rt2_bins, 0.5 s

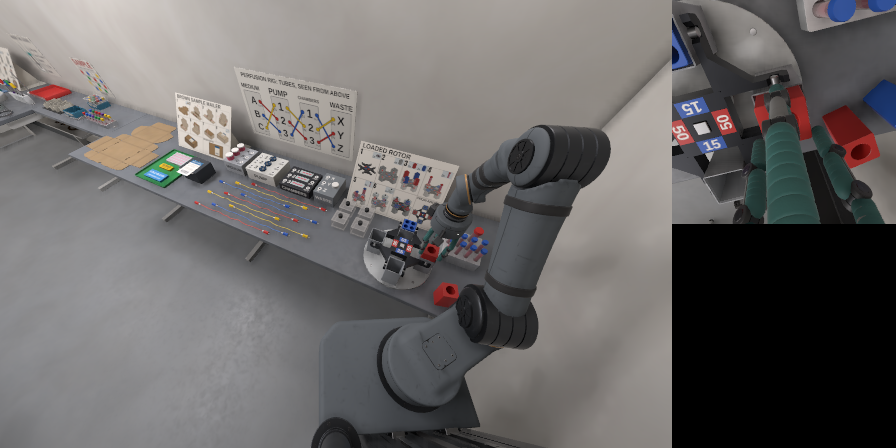R 415 -198 938, -1 0 -100, 3 -100 0, 59. Base. Camera 15 165 1632, 61 -3 -79, -5 -100 0

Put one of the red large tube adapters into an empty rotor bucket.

0 128 128 116 128 128 128 157 128 128 128
